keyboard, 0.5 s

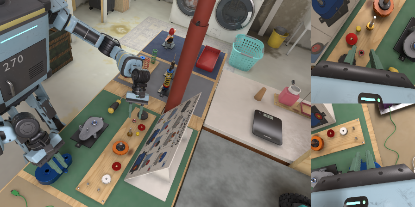R -223 765 365, 46 86 -22, -45 1 -89, 16. L 30 827 700, -2 85 -52, -100 0 5, 40. Base. Camera 884, 12 71 69, 99 -16 0

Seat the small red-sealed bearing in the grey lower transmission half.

L> f30 w2 x31
